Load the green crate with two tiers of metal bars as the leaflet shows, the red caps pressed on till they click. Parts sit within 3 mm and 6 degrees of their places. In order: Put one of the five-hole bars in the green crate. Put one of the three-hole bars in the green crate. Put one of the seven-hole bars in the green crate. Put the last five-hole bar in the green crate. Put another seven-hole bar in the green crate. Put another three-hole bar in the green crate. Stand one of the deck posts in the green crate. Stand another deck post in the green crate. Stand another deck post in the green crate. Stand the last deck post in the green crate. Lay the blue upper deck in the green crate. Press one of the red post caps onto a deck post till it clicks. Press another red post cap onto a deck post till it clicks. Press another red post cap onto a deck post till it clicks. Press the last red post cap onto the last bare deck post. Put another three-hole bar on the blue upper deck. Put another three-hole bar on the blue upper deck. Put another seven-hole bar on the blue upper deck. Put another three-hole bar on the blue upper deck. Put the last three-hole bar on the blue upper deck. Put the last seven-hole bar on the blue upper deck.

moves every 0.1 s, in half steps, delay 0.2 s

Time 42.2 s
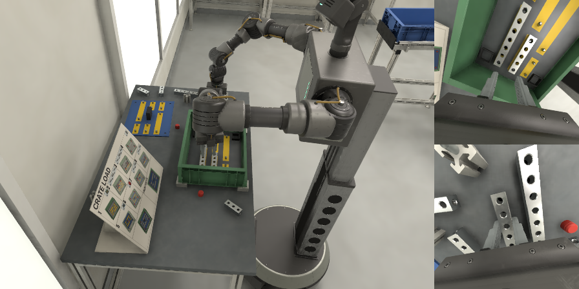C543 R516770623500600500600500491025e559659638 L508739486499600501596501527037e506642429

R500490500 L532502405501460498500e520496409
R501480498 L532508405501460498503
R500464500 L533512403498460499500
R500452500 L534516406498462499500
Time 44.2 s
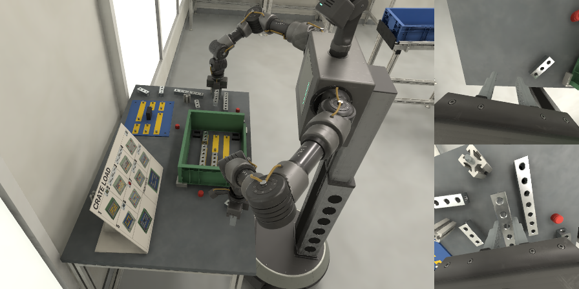C543 R516760623500600500600500491025e561653641 L532747415499600500525500597040e543649362

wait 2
L500500500
L499500502
hold
L500500500
R501496498
R502490490
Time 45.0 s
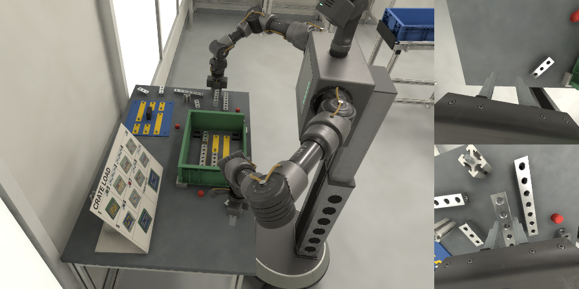C543 R516760623500600500600500491025e561653641 L531747415499600500525500597040e543649362

R501478477
R499466461
R499454444
R500442426500498500500e478466485 L501500498
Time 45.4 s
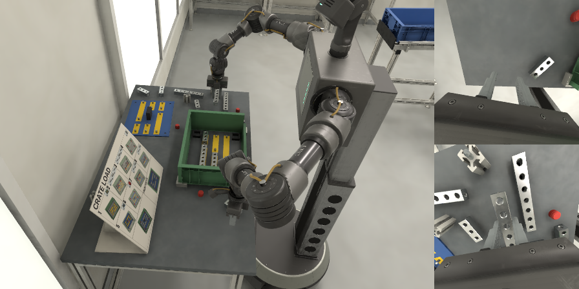C543 R516757619500600501600500491025e561652641 L531747415499600500525500597040e543649362

R501434418e472458478
R502430415
R501434412 L500500500
R501442408498498499500
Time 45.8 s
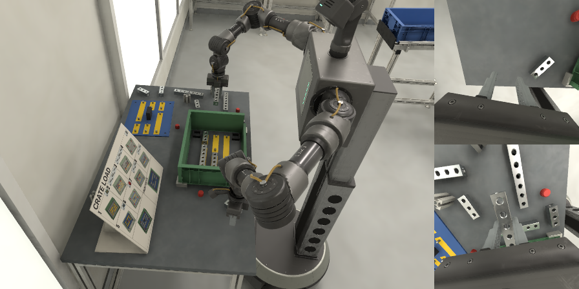C543 R516743602500600501600501491025e556644637 L531747415499600500525500597040e543649362

R501452403
R502468399
R501480392e445488432
R500490390500498500500e444490421
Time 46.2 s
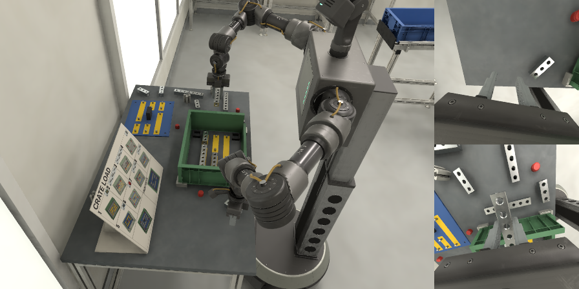C543 R516733582500600500600500492025e547639627 L531747415499600500525500597040e543649362

R500492390
R502494395500498500500
R502500406498498499500
R502512421
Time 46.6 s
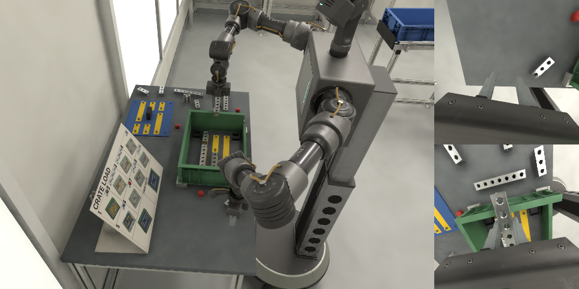C543 R516731559500600501600500493025e535638610 L531748415499600500525500597040e543649362

R501530440
R501550455
R502570464e483550456
R499588470e488560456
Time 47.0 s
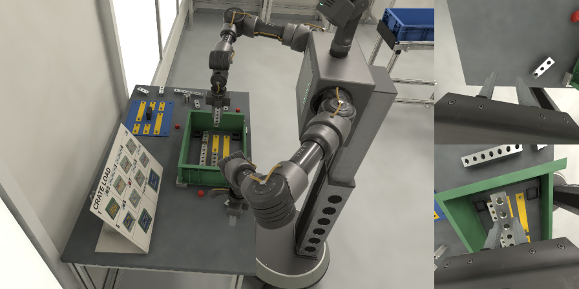C543 R516737545500600500600500494025e530644598 L531747415499600500525500597040e543649362

R500592474
R500584483
R502568490499498502500
R502548496
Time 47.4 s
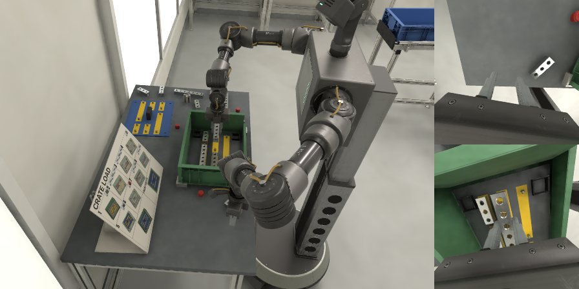C543 R516756539501600500600499494025e528657591 L531748415499600500525500597040e543649362

R501534498
R500526500
R500520500
R501516498
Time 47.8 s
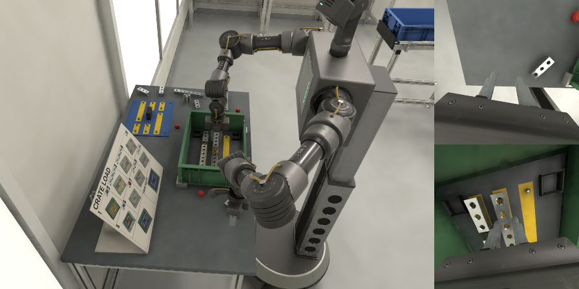C543 R516765539500600500600500495025e529664589 L531747415499600500525500597040e543649362

R501512498
hold
hold
R503502499500500500514
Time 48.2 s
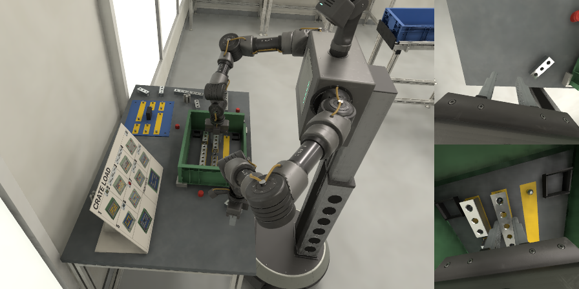C543 R516767539500600500600500495025e529666588 L531747415499600500525500597040e543649362

hold
hold
R500500500
R499496502
R499488502
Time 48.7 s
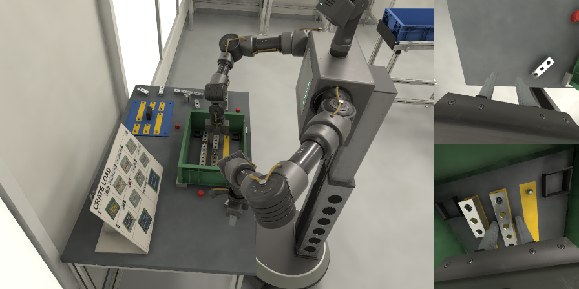C543 R516768538500600500600500495039e529666588 L531748415499600500525500597040e543649362

R500478504500498500500
R501456509500494500500
R500438515500488500500e495444522
R501430524500478500500
